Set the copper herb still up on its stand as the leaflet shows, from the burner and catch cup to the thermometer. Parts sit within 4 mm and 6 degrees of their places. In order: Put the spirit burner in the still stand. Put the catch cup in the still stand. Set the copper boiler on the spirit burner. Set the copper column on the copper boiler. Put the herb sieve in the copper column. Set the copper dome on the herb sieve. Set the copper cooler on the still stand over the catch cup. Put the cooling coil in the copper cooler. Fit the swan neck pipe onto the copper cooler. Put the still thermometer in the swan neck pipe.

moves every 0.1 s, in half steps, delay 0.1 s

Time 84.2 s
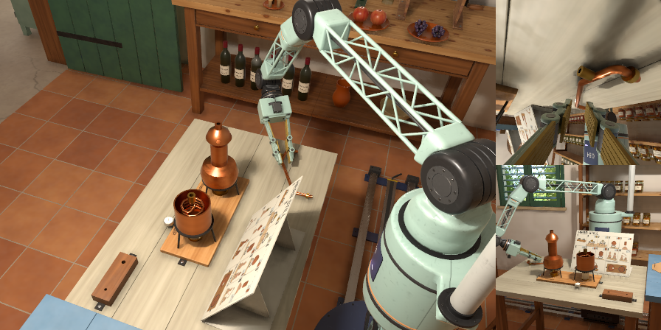C544 R544786552519550415598496520028e557648561

R500506496
R501514494
R501522492
R501524490
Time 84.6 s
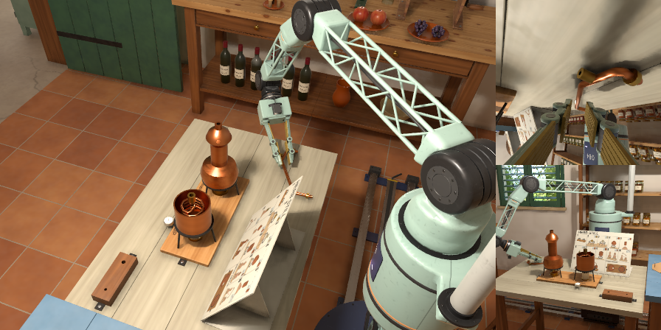C544 R544788551520550416598495520028e557649561

R501522490
R501518492
hold
R500504500
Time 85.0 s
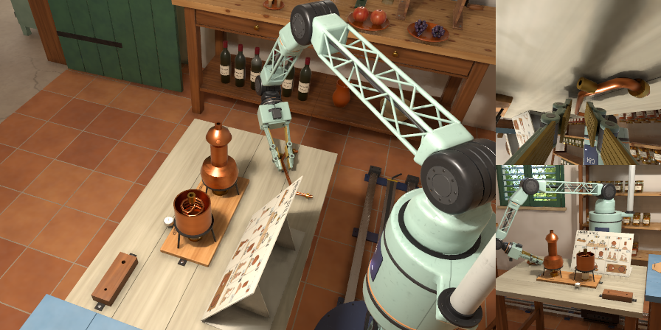C544 R544792549520550415598495520028e556652561

R500500500500500500472
hold
hold
hold
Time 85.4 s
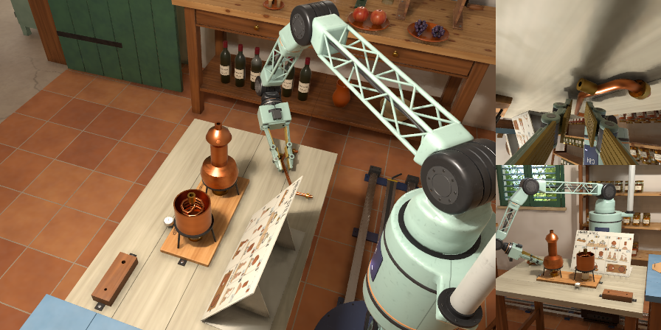C544 R544792549520549415598495520022e556652561

hold
hold
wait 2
R500490502
R498478500500500502500
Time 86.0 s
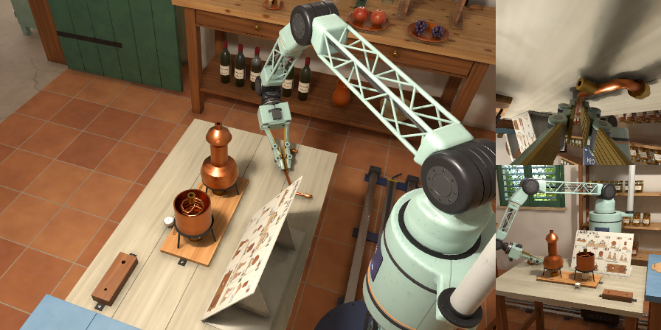C544 R544792549520550415598495520011e556652561

R486466497499498510500
R471458489498496520500
R451440482495494532500
R440422475494496542500
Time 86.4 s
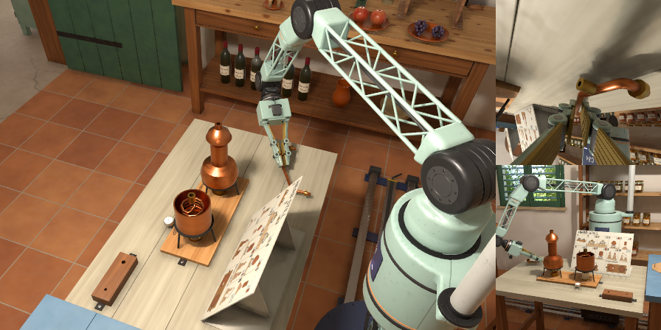C544 R541786548517551416598503522011e556645560

R440410471494500546500
R449404468492504545500
R455402464490508543500
R459400464488512541500
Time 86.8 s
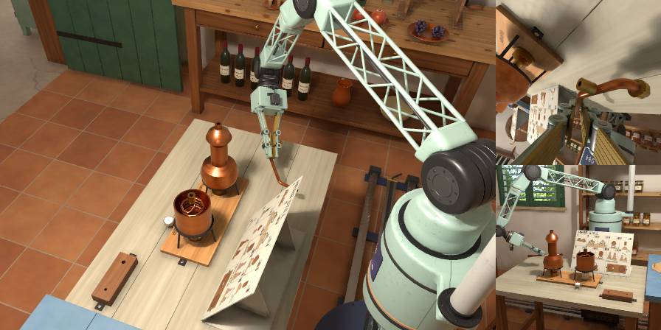C544 R529768542503552415591533524011e555626555

R463400463488516541500
R465398461489520539500
R463400459491522537500
R461402461493522538500
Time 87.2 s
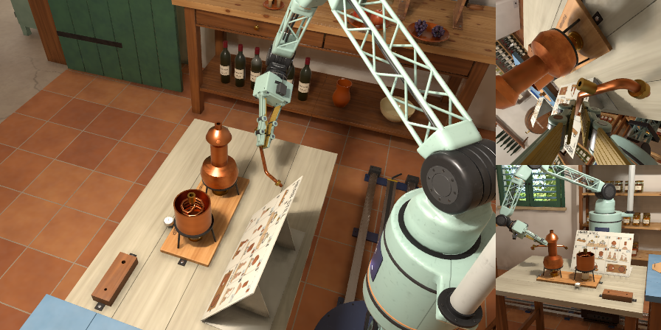C544 R521747533480546413579560514011e562607552

R455406458497522538500
R448410455501522536500
R442416453507520535500
R436424450513518535500
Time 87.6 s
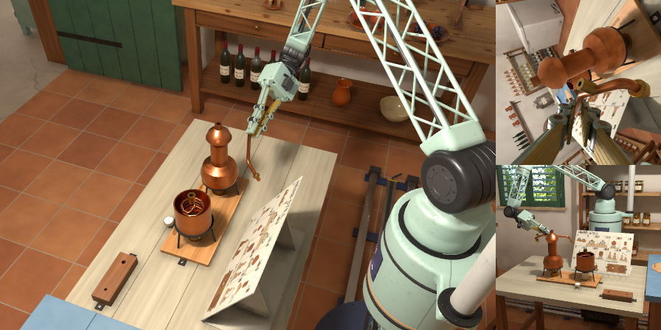C544 R511727524456538419562579503011e569589545

R433432444519516536500
R429438440525514534500
R429448436531508533500
R432458430536504529500
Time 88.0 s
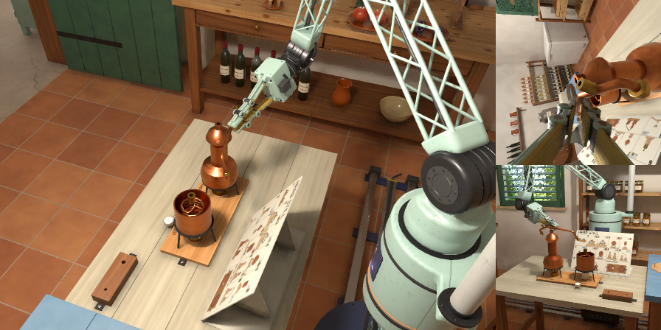C544 R497713512437535430541591509011e568572533

R438470428538500525500
R446478427540498524500
R459490440535496517500
R474500456525494512500
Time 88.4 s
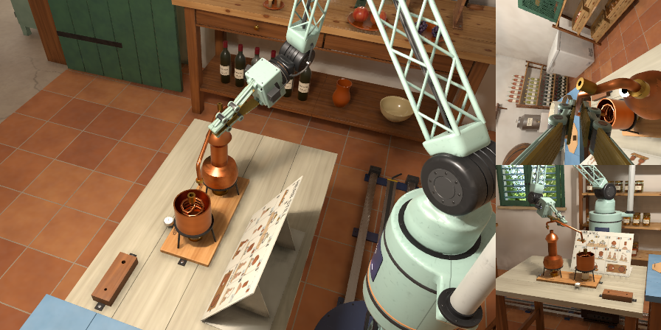C544 R483706496429541442523591536011e561558517

R488510477513494507500
R495516494
R498512500
hold
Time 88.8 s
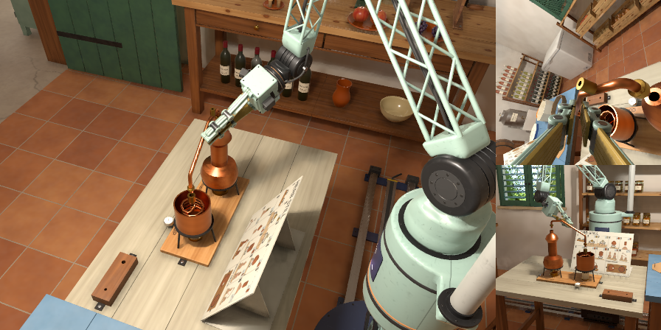C544 R479707490429544445516586547011e557556512

hold
hold
R500502500500502498500
R502504500
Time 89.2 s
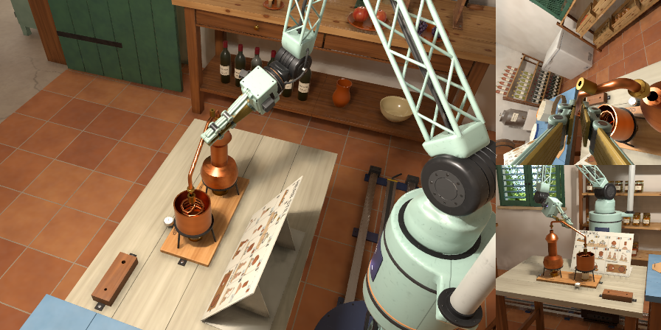C544 R479708490429543445516587547011e557557512

R502508500
R500510502
R500510500
R500510500
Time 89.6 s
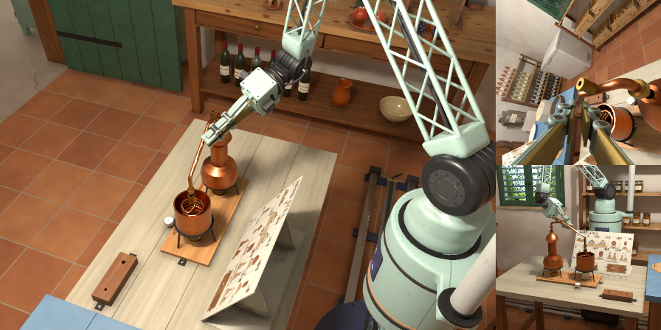C544 R480710491428544446517586547011e556558513

R500510500
R500510500
R502510500
R500510500
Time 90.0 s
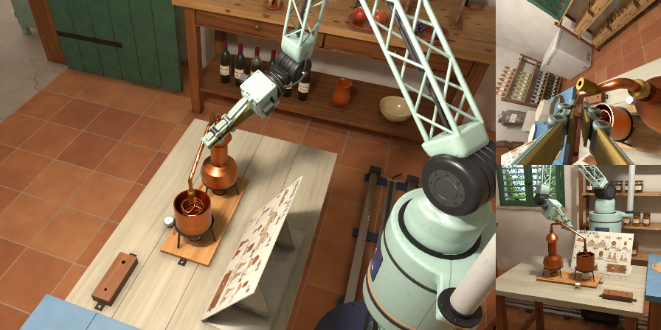C544 R480712490428544446517587547011e555560514

R500508500
R500506500500500500521
hold
R500502500
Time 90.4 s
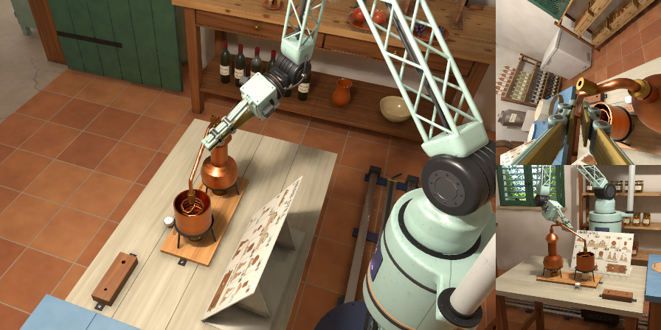C544 R480714490428544446517587547012e555561516

hold
hold
hold
R516496501
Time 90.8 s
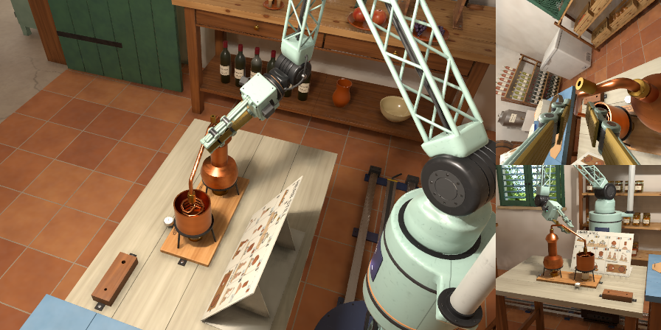C544 R480714490428544446517587547032e554561516

R530494501
R531490495500498498500
R517490483501494494500
R504482456505484484500
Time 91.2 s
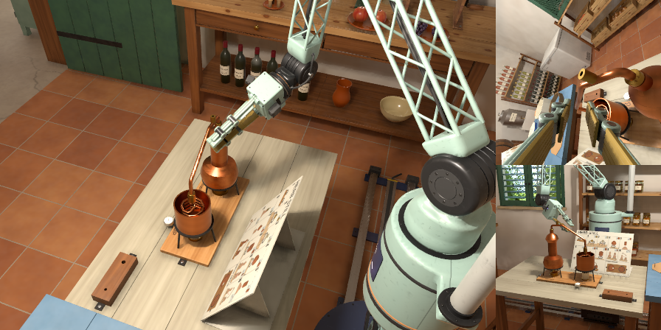C544 R485713490429544445518586547032e558560516

R496474431510472475510
R485476418517468467500
R480484426525466468500
R471490439531468470500
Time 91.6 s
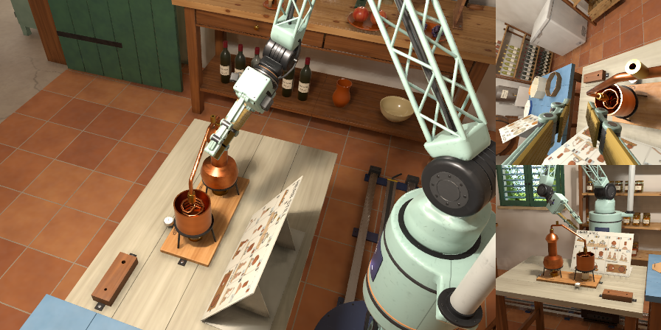C544 R483708476449560439523578558040e554548500

R462496453536470475500
R449504464540474481500
R436510472541476485500
R421520479543476490500
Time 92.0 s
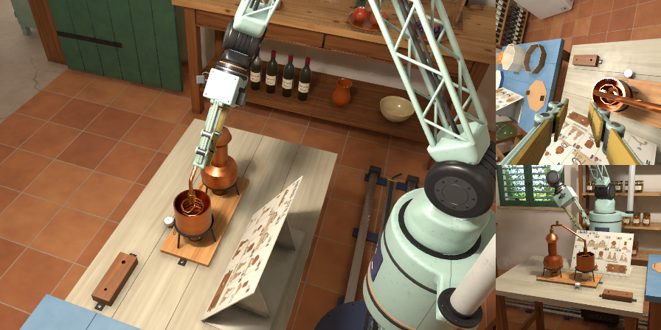C544 R475708466473582449519557580042e547538476

R409532484543478494500
R403546488540480497507
R406558494536484499500
R416570499532488501500
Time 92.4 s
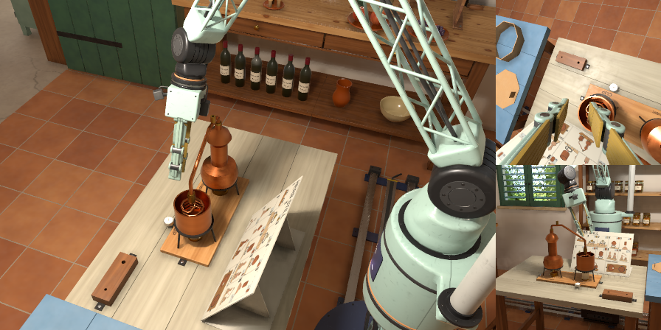C544 R455716463485594470507531595042e534540459

R426584502528492502500
R441594507524494500500
R457600514520496498500
R470606522516500497509
